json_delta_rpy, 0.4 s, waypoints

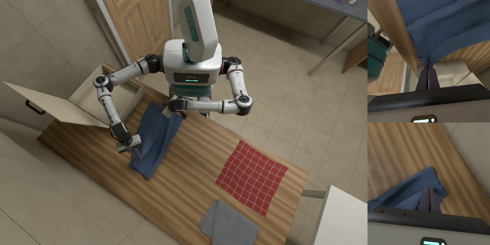R 597 -293 118, 38 18 -91, 43 -90 0, 2. L 280 -192 157, -28 -58 -77, 90 -44 0, 4. Base. Camera 714 0 1119, -33 -3 -94, -6 100 -1

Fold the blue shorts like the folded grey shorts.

{"right": {"position": {"x": 17.6, "y": 33.0, "z": 24.7}, "rotation": {"roll": 0.0, "pitch": -0.1, "yaw": -0.1}, "grip": 0.01}, "left": {"position": {"x": 23.8, "y": 48.8, "z": 36.4}, "rotation": {"roll": 0.1, "pitch": 0.2, "yaw": -0.1}, "grip": 0.01}}
